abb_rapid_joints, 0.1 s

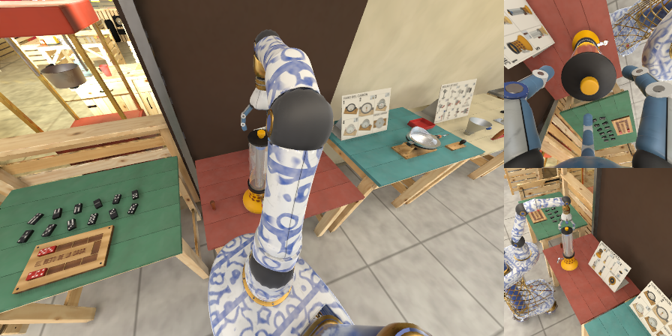R joints 55 14 24 79 -4 90 -140, 409 -246 504, -1 3 -100, -33 94 4, 112, tips 0 -64 147, 55 32 147, -55 32 147. Torso joints 571. Base. Camera 3 104 873, 54 -40 -74, -60 -80 0
MoveAbsJ [54.7,13.7,23.9,79.3,-4.2,89.8,-140.3], vmax, fine, tool0;
g_MoveTo 111.5;
Set_thumb [0.0,-63.6,146.8];
Set_index [55.3,32.0,146.8];
Set_middle [-55.3,31.8,146.8];
Set_torso [570.6];
Set_base [0.0,0.0,0.0];

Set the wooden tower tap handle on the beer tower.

MoveAbsJ [52.3,13.8,24.6,74.0,-4.5,92.1,-137.2], vmax, fine, tool0;
g_MoveTo 111.6;
Set_thumb [0.0,-63.8,146.8];
Set_index [54.9,32.1,146.7];
Set_middle [-55.7,32.0,146.7];
Set_base [0.0,0.2,0.0];
